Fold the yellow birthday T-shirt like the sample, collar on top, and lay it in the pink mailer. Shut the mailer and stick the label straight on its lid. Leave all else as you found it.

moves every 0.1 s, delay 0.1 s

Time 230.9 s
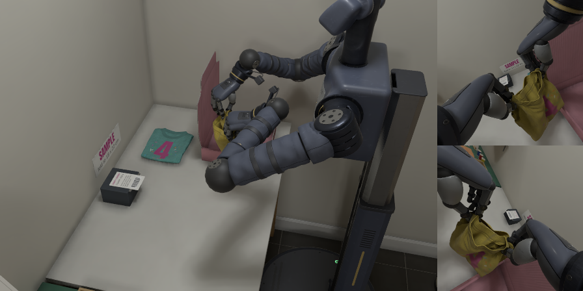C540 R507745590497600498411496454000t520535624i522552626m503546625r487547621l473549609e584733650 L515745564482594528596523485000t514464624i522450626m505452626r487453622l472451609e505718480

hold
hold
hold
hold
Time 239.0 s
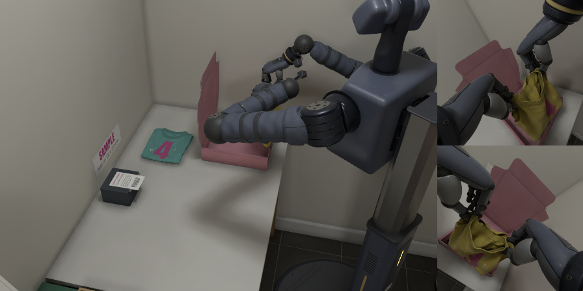C540 R555747639496600500401496513000t520535624i522552626m503546625r487547621l473549609e653731629 L546747613501594533570523432000t515464624i522450626m505452626r487453622l472451609e503712526

R500500500
hold
hold
hold
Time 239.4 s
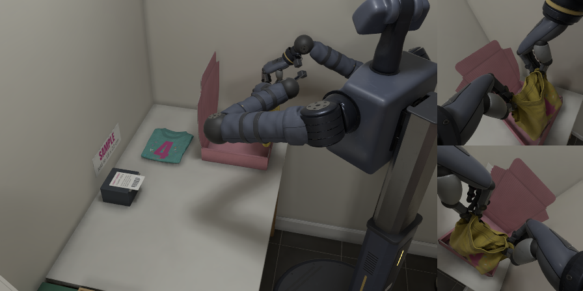C540 R555747639496600500401496513000t520535624i522552626m503546625r487547621l473549609e653731629 L547747613501594533570523432000t515464624i522450626m505452626r487453622l472451609e503712526

hold
hold
hold
hold
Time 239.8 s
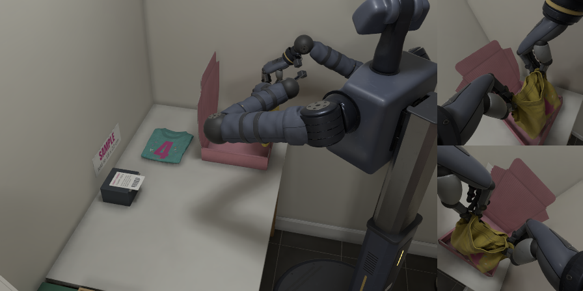C540 R555747639496600500401496513000t520535624i522552626m503546625r487547621l473549609e653731629 L546747613501594533570523432000t515464624i522450626m505452626r487453622l472451609e503712526

hold
hold
hold
hold
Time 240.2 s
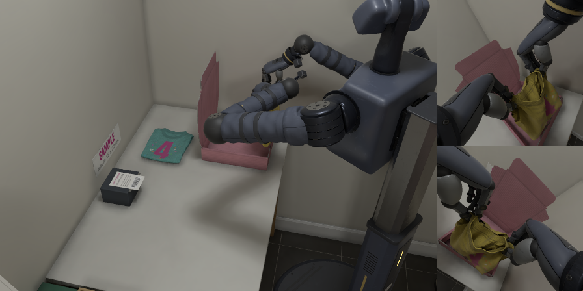C540 R555747639496600500401496513000t520535624i522552626m503546625r487547621l473549609e653731629 L546747613501594533570523432000t515464624i522450626m505452626r487453622l472451609e503712526

hold
hold
hold
hold
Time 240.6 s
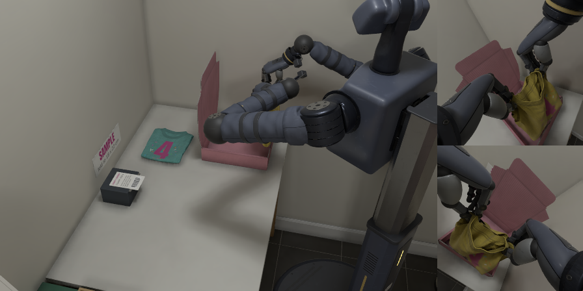C540 R555747639496600500401496513000t520535624i522552626m503546625r487547621l473549609e653731629 L546747613501594533570523432000t515464624i522450626m505452626r487453622l472451609e503712526

hold
hold
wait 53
R499500500 L499500500
R497500501 L498500501
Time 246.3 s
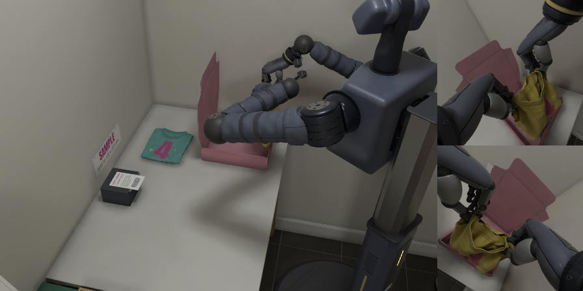C540 R555747639496600500401496513000t520535624i522552626m503546625r487547621l473549609e653731629 L546747613501594533570523432000t515464624i522450626m505452626r487453622l472451609e503712526

R494500502499499500500 L495500502499499499500
R492500503499498500500 L493500502
R490499503498497500500 L491500503499498499500
R489499504498497500500 L490500504498498499500
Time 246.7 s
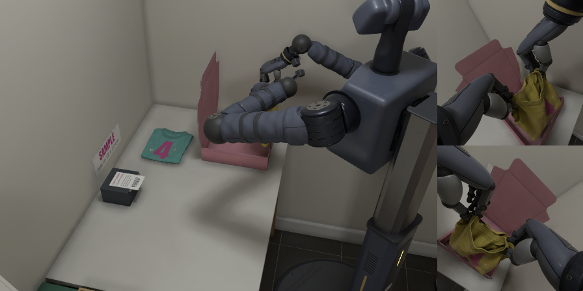C540 R552747640496600499401497511000t520535624i522552626m503546625r487547621l473549609e649731629 L544747614502595532571522433000t515464624i522450626m505452626r487453622l472451609e502712525

R488500504498497500500 L490500504498498499500
R489500505498497500500 L491500503498498499500
R490500504498497501500 L491500503498498499500
R491500503498497501500 L493500503499498499500
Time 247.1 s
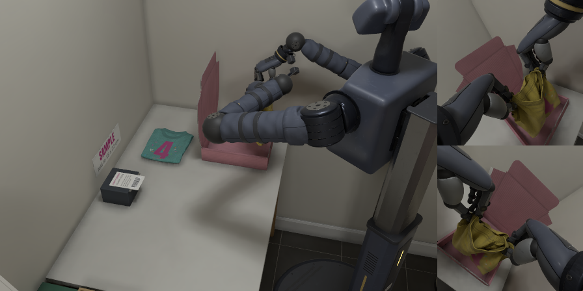C540 R547747642497600495400497506000t520535624i522552626m503546625r487547621l473549609e644729630 L540747615502595530573519435000t515464624i522450626m505452626r487453622l472451609e502711525

R494500502 L495500502
R496500501500499500500 L497499501
L499499500499500500500
hold
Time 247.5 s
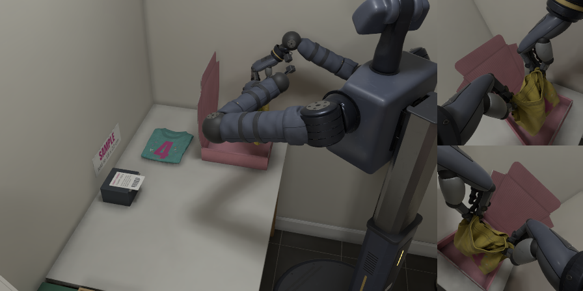C540 R544747643496600494400497504000t520535624i522552626m503546625r487547621l473549609e642729630 L538747616502596529575518436000t515464624i522450626m505452626r487453622l472451609e502710525

L500500500
L500500500
hold
R500501500 L500501500
R500506500e499506500 L501507500e499504501
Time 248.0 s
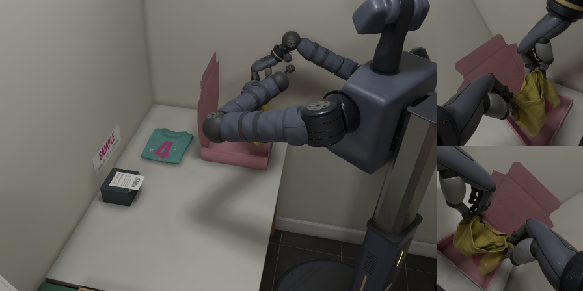C540 R544747643496600494400496504000t520535624i522552626m503546625r487547621l473549609e642729630 L538747616502596528575517436000t515464624i522450626m505452626r487453622l472451609e502710525

R500514500e499515500 L501515500e499512501
R500522500e500521500 L500521500e500520500
R500526500e501523499 L499526500e501524499
R500525500e501522499 L499525500e501523499
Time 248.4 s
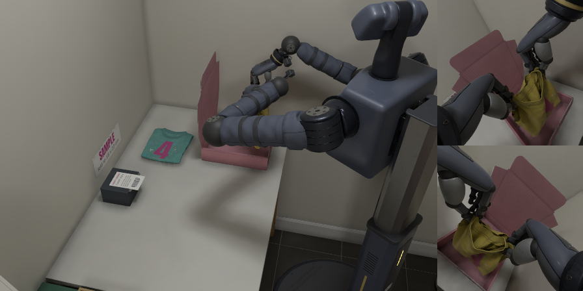C540 R544755643496600494400496504000t520535624i522552626m503546625r487547621l473549609e642737629 L538755616502596528575517436000t515464624i522450626m505452626r487453622l472451609e502718525

R500520500e500520500 L500521499e500521500
R500519499e499520500 L501518499e500520500
R501519499e499520500 L500518500e500519500
R501519500e500519500 L500519500e500519500
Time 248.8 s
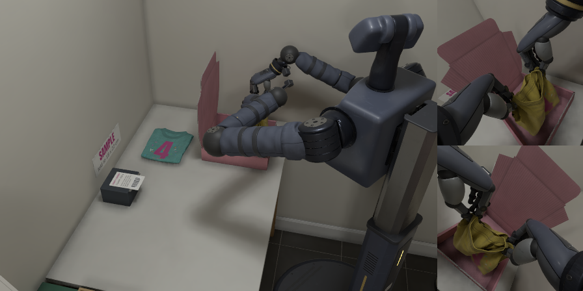C540 R544765643496600494400496504000t520535624i522552626m503546625r487547621l473549609e642746629 L538764616502596528575517436000t515464624i522450626m505452626r487453622l472451609e502727525

R500517500e500518501 L500518500e500518500
R500513500e498516502 L500513500e499516501
Re498509502
hold
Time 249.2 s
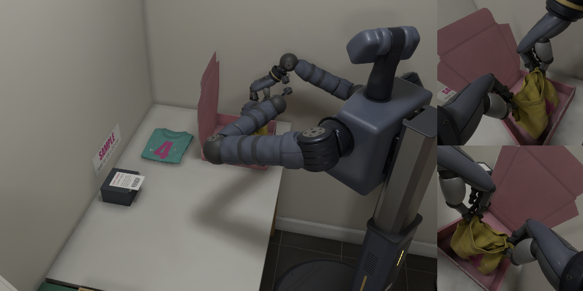C540 R544771643496600494400497504000t520535624i522552626m503546625r487547621l473549609e642753630 L538771616502596528575517436000t515464624i522450626m505452626r487453622l472451609e501734525

L501499499
hold
hold
hold
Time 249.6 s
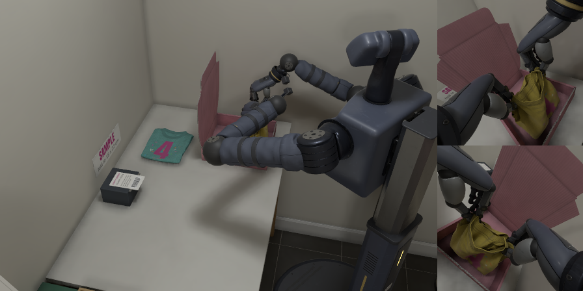C540 R544771643496600494400496504000t520535624i522552626m503546625r487547621l473549609e642752630 L538771616502596528575517436000t515464624i522450626m505452626r487453622l472451609e502734525

hold
L500500500
R499500500499500500500 L499500500
R497501501 L497501501
R493503502500499500500 L492503502
R488506503500499500500 L487506503499500500500
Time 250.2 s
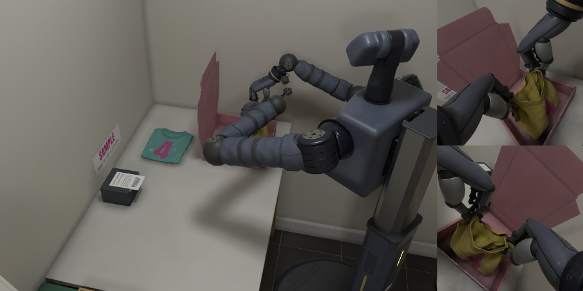C540 R544771643496600493400497504000t520535624i522552626m503546625r487547621l473549609e641752630 L537771616502596528575517436000t515464624i522450626m505452626r487453622l472451609e501734525

R483508503499498501500 L483509504
R481510504498498501500 L480511505499500500500
R480512505498498501500 L478513505499500499500
R480513505499498501500 L479514505499500499500
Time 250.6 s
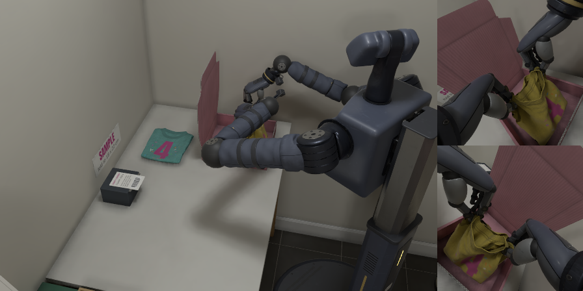C540 R536775645496599491400496501000t520535624i522552626m503546625r487547621l473549609e633751628 L529775618502596527575516435000t515464624i522450626m505452626r487453622l472451609e500734522

R481515505499498502500 L480514505498499500500e498499497
R482516505 L481515505e499499498
R482516505499499502500 L482516505499500500500
R483517505499498502500 L482518505499500499500
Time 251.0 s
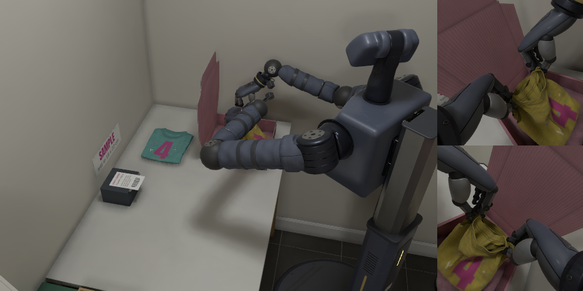C540 R528782647494599489400494498000t520535624i522552626m503546625r487547621l473549609e625750626 L520782621503597524575514436000t515464624i522450626m505452626r487453622l472451609e500735521

R484518504499498501500 L482518505499500499500
R484518504499499501500 L483518504499500499500
R484519504499499502500 L484519504499499499500
R486520504499498501500t501539479 L485519504499499499500
